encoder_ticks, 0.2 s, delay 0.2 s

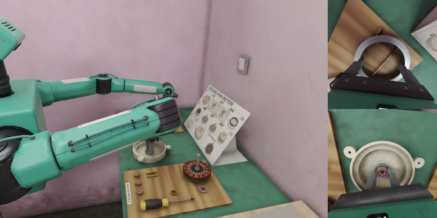R joints 99 3 -116 83 -77 66 -105, 576 78 26, 0 1 -100, 0 100 1, 33. L joints 85 26 -92 46 -90 84 -145, 790 297 38, 0 -1 -100, 25 -97 0, 105. Torso joints 624. Base. Camera 207 -744 651, 43 80 -41, 88 -47 2
3177,2077,731,2988,1177,2799,858,33,3013,2345,1001,2577,1023,2999,401,105,624,0,0,2048

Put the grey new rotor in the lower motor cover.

3179,2078,733,2992,1178,2801,859,25,3014,2347,1001,2580,1022,3000,403,110,623,0,0,2048
